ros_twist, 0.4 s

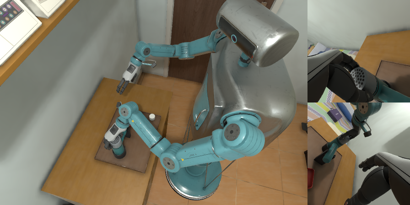R 508 -143 267, 30 6 -95, 38 91 18, 96, tips 15 -12 123, 21 106 124, 4 106 125. L 519 147 180, 0 0 -100, -64 -77 0, 54, tips 15 -11 125, 21 -81 125, 3 -80 126. Base. Camera 274 527 1107, 7 -57 -82, -99 -12 0

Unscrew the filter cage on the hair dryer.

right_twist: {linear: {x: 0.000, y: 0.000, z: 0.000}, angular: {x: 0.00, y: 0.00, z: 0.00}}
right_gripper: {position: 0.096}
right_thumb: {thumb_x: 0.000, thumb_y: 0.000, thumb_z: 0.000}
right_index: {index_x: 0.000, index_y: 0.000, index_z: 0.000}
right_middle: {middle_x: 0.000, middle_y: 0.000, middle_z: 0.000}
left_twist: {linear: {x: -0.001, y: -0.002, z: -0.004}, angular: {x: 0.00, y: 0.00, z: -1.00}}
left_gripper: {position: 0.072}
left_thumb: {thumb_x: 0.000, thumb_y: 0.025, thumb_z: -0.002}
left_index: {index_x: 0.000, index_y: -0.024, index_z: 0.000}
left_middle: {middle_x: 0.002, middle_y: -0.029, middle_z: -0.003}
cmd_vel: {linear: {x: 0.000, y: 0.000}, angular: {z: 0.000}}
